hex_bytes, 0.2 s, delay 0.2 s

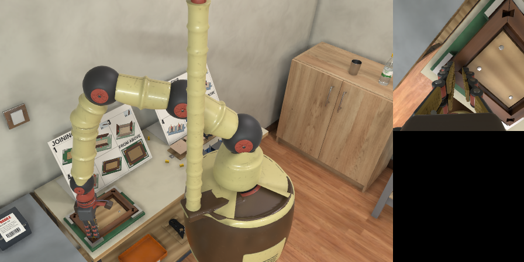R -369 1250 885, 0 100 -1, 0 1 100, 15. Base. Camera 1299, 2 64 77, 100 -3 0

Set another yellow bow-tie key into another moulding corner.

6EC99271C8077FD81BCAD800800800
